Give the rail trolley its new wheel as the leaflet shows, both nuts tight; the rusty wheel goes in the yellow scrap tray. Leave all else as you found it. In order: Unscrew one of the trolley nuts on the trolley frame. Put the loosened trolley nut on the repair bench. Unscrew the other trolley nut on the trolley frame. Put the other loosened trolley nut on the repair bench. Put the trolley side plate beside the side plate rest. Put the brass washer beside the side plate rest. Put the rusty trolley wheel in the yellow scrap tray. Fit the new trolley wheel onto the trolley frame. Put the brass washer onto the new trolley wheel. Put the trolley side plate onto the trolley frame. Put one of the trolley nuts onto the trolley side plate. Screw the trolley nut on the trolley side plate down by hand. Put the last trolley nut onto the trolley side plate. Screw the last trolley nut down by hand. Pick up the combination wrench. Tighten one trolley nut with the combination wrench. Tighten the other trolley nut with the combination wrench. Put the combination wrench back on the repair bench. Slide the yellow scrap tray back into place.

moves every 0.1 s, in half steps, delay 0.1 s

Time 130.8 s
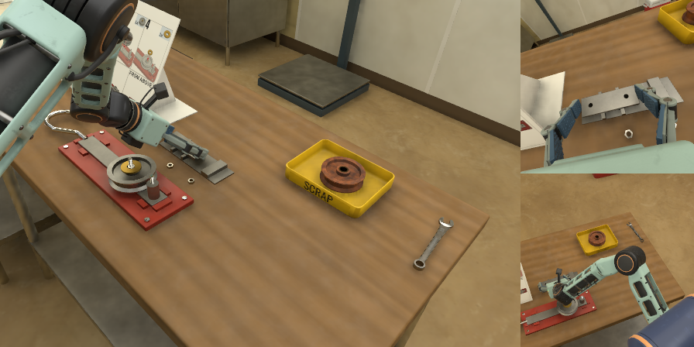C539 R468643458551567554573500432114e458534364

R500474500
R501446497
R497424490e490452462
R491422477
R487438457
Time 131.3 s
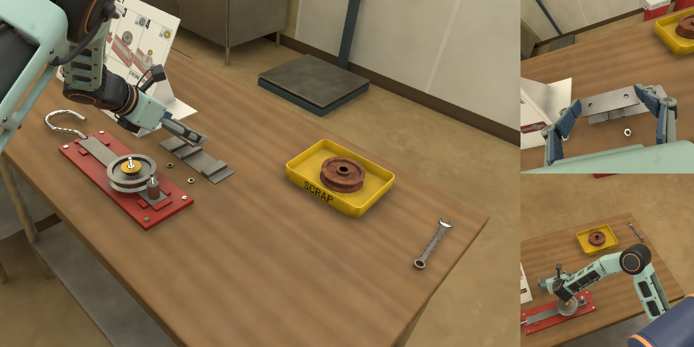C539 R467631457550567554573500432114e456527359

R480460438
R473480418
R468494405
R467500399e478462455
R470502413
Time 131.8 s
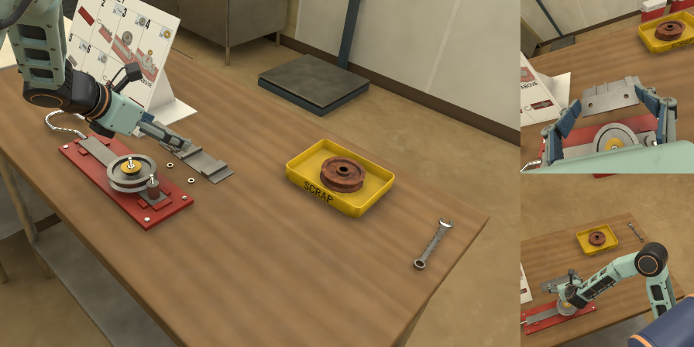C539 R459624433550567554573501432114e449511343

R478502434
R483502459
R489502481
R494502494
hold
